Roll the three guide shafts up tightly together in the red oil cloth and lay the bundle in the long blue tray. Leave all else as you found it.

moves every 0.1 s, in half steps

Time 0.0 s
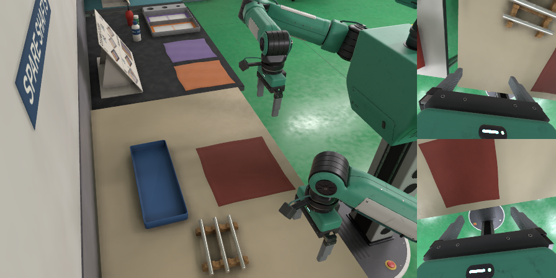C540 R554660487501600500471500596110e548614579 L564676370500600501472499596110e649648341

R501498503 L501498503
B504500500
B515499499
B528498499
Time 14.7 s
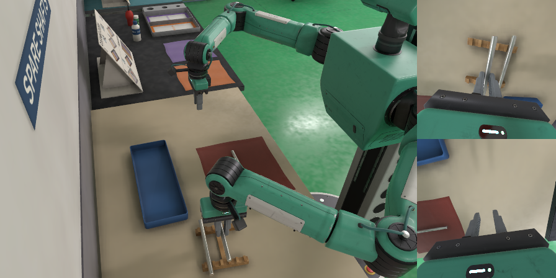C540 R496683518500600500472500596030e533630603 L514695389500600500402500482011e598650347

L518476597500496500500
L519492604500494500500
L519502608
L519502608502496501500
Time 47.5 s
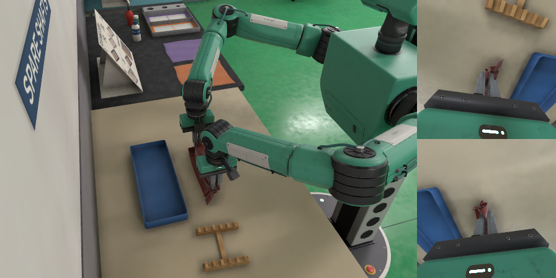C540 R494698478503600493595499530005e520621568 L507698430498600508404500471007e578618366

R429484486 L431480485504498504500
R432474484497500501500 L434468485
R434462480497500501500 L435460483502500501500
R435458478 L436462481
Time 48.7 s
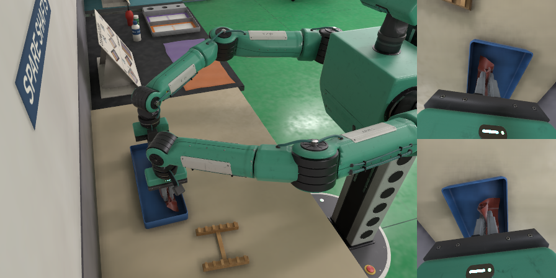C540 R458700467504600491595499531005e518631542 L473700420497599510405500470007e564629385

R476522495 L475522492
R477516493502500501500 L477514493
R477512493 L479510492
R480512495 L479508492
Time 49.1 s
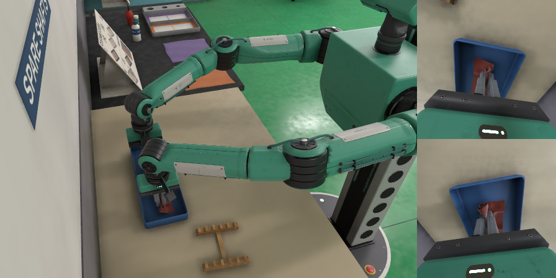C540 R452704465504600492595499531005e519636534 L467704418497599510405500470006e561634392

R489506499 L488506496
R497502501 L498502499
hold
hold
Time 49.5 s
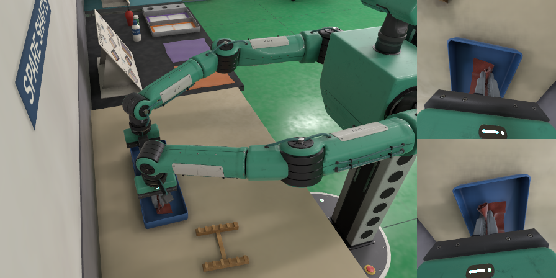C540 R451704465503600491595499531005e519637530 L466704418497599510405500470007e560636394

hold
hold
hold
R504496502
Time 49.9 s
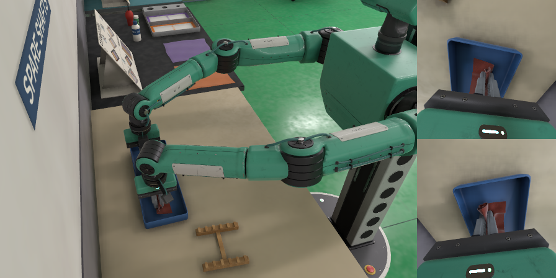C540 R451704465503600492595499531005e519637530 L466704418496599510405500470007e560636394

hold
hold
hold
hold
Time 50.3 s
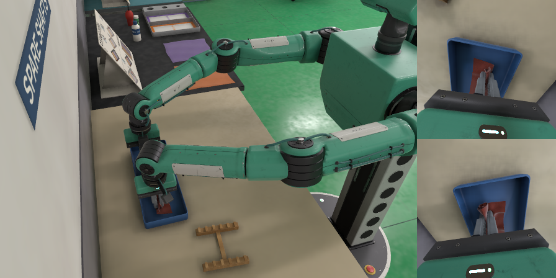C540 R451704465503600492595499531005e519637531 L466704418496599510405500470007e560636394

R504496502
hold
hold
hold
R504496502
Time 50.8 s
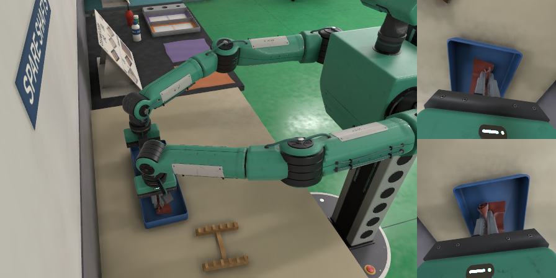C540 R451704465503600492595499531005e519637531 L466704418496599510405500470007e560636394

hold
hold
hold
R504498502500500500537 L504500500500500500535
